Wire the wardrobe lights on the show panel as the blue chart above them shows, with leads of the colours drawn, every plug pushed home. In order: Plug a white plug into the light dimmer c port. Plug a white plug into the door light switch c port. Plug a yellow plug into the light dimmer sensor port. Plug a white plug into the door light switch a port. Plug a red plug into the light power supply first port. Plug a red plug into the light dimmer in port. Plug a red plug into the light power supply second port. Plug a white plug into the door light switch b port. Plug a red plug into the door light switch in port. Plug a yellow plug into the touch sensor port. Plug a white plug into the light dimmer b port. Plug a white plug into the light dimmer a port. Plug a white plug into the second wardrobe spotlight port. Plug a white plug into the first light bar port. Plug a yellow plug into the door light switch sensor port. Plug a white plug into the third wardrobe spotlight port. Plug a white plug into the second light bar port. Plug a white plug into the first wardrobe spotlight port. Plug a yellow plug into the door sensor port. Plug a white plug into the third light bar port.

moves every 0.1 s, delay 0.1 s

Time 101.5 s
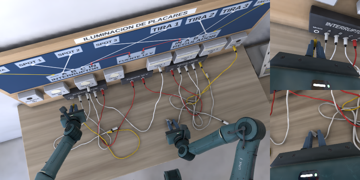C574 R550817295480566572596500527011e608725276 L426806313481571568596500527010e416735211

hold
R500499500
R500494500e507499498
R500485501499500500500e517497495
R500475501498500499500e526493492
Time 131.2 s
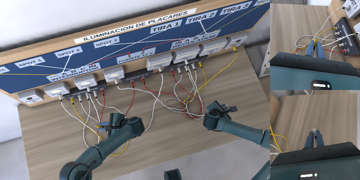C574 R615800314554571545565499424011e647734255 L458782286426566512516500599011e451710234

R493486526501481500500 L458496505500519499500e457496471
R493486526501481500500 L458497504499519499500e451507468
R493485527500481500500 L457497504499519499500e448516464
R492485527500481500500 L457497504500519500500e451520461
R492486526500481500500 L458497504500519500500e457519458
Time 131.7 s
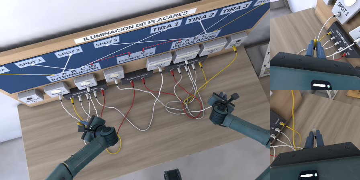C574 R611793328535571561587500451011e650733252 L436781288435567536548500588011e426714217

R492487525500481500500 L458497504500519499500e463520457
R492486526500480500500 L457496505499519499500e468519456
R492486526500481500500 L458496504499519500500
R492486526500481501500 L459497504500519500500e479519460
R492486526500481501500 L458497504500519499500e483520463
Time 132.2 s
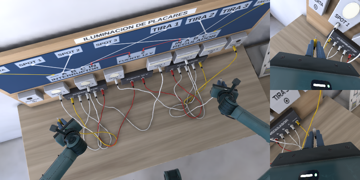C574 R607786342512572569599500483011e651732250 L415779291452569554575500566011e410724195

R492486525501481500500 L457497504499519499500
R491486525501481500500 L459497505499519500500
R491487526501482500500 L464497508499518500500
R491490528500483500500 L468498511499516500500
R491494528500486500500 L476498518499514500500
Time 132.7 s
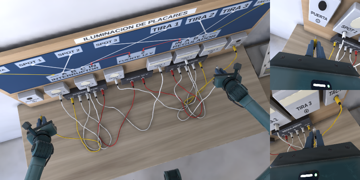C574 R603779356489571569599501516011e648730254 L395778295472570565592500539011e406729184

R492496526500489500500 L485498522500511500500
R494499521501493499500 L492498520500508501500
R496500514501495499500 L496499513500504501500
R498500506500498500500 L498499507500502500500
hold
